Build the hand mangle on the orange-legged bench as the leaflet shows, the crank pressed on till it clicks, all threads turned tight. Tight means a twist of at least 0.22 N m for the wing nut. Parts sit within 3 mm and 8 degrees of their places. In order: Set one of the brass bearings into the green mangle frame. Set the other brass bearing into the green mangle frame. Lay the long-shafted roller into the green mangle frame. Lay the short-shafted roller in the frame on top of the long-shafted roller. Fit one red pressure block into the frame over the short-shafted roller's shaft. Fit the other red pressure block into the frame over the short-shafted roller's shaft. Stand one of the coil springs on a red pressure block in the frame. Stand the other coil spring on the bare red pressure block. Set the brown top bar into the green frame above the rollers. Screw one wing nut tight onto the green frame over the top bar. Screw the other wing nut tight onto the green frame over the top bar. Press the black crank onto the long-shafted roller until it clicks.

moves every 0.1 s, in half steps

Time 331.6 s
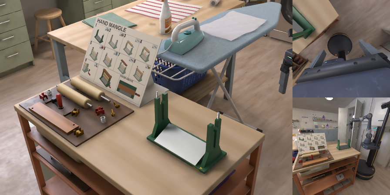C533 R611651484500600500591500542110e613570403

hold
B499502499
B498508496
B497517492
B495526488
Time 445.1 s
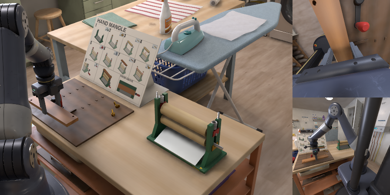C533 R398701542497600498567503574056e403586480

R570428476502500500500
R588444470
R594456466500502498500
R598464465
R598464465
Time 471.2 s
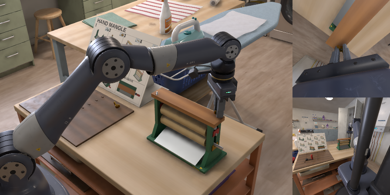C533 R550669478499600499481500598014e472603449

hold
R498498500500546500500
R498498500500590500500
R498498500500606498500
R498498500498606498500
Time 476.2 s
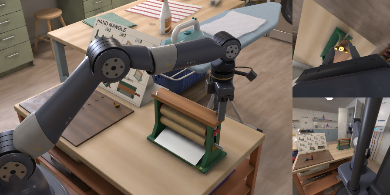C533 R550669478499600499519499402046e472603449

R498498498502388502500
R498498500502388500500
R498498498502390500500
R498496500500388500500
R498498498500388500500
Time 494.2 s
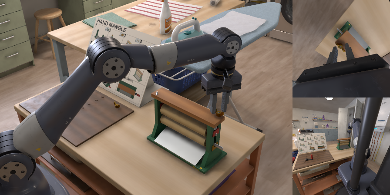C533 R550665479498600499404498472026e472603450

R472472522500468500503
R458480534500456500500
R448488546500446500500
R440494552500438500500
R436496554500434500500
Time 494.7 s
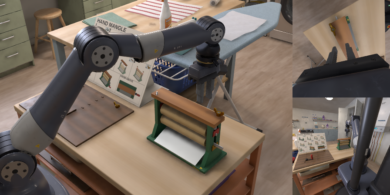C533 R538661489498600498425497434029e464596453

R436498556502434500500
R436500558502432500500
R436500556500432500500
R434500556500434500500
R434502556500434502500
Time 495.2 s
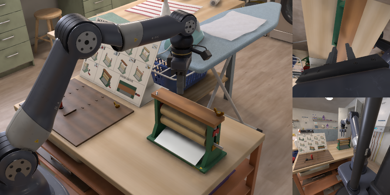C533 R521661505500600498479498402029e453589458

R436502556502434502500
R438508556502434500500
R438512554500434500500
R438520554500434500500
R440528552500432502500
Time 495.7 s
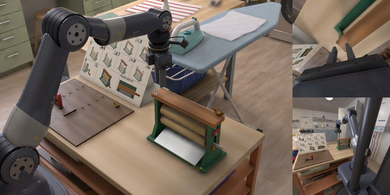C533 R504664520501600498540498408029e445587464

R442536550500432502500
R444540548502434500500
R446542548502434500500
R446544548500432502500
R446544548500432502500
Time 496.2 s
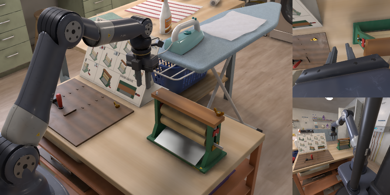C533 R489675534501600499587499450029e441589471

R446544546502432500500
R446544546502434500500
R446544546500434502500
R446544548500434502500
R448544546500434500500
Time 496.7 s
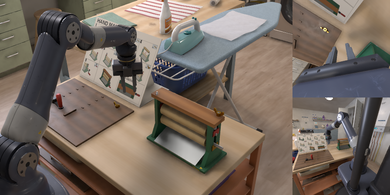C533 R475688547500600499599500511029e437594481

R448544544502434500500
R450542542502438500500
R458538536500446500500
R466534528500454500500
R480528516500470502500
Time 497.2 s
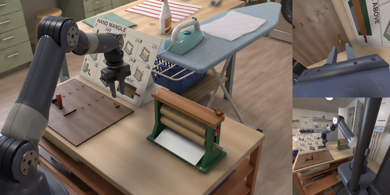C533 R463700558501600500579500561029e433601490

R490524506502484502500
R496512500502494500500
R498504498
hold
hold
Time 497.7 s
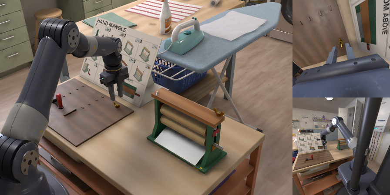C533 R461703560500600500574500567029e433603491

hold
hold
hold
R502498496
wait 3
R498514498
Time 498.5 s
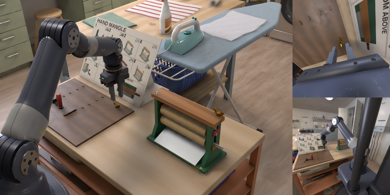C533 R462703559500600500574500567029e433603491

R496530498
R496540498
R498538496
R500532496
R500522498
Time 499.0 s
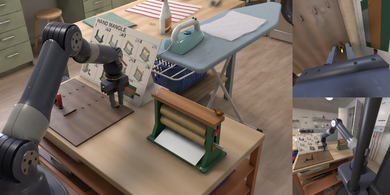C533 R461713559500600500574500567029e434607494

R500510498
hold
hold
R500498498500500500471
hold
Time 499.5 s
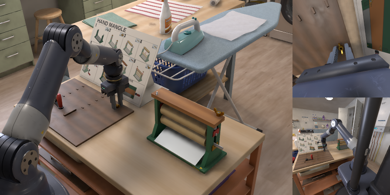C533 R461714560500600500574500567020e434608495

hold
hold
hold
hold
R500480496
R502458494
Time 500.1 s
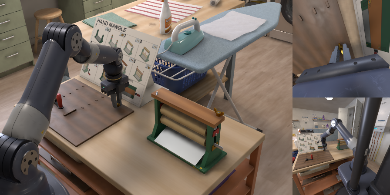C533 R461712559500600500574500567014e434608494

R510436484500494500500
R522426472500486502500
R538422456500482502500
R548426442500480500500
R552432436500478500500
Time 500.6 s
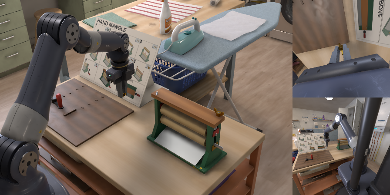C533 R470693549500600500564500577014e435597484

R556434434500478500500
R558434432500478500500
R556434434500480500500
R556434432498478498500
R554436434498478498500
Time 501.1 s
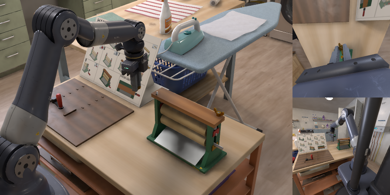C533 R485675532500600500547500588014e438587470

R554436434500480500500
R554436436500480500500
R550442440500480500500
R544450446498482500500
R538460456498486500500
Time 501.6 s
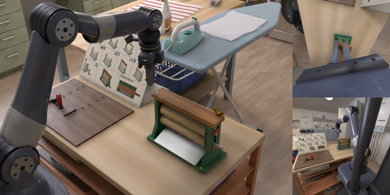C533 R499660516500600500530500595014e440582459

R530472464500490500500
R520492474500494500500
R510506486
R504510494500498498500
hold
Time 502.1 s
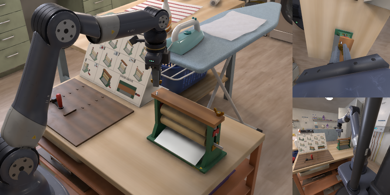C533 R503660512500600500526500597014e441582457

R498498498500500500500
R498498498
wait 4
R498500500
hold
hold
hold
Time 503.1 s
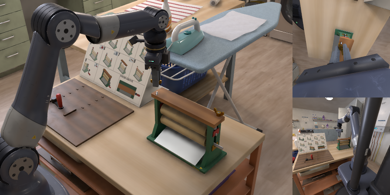C533 R503660512500600500526500597014e441582457

R500502498
R500506496
R502508496
R502510498
R500510498
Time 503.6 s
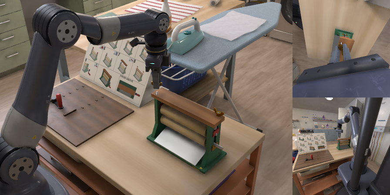C533 R503662512500600500526500597014e442583457

R498510498502500498500
R498510498
R498510498
R500510498
R500510498
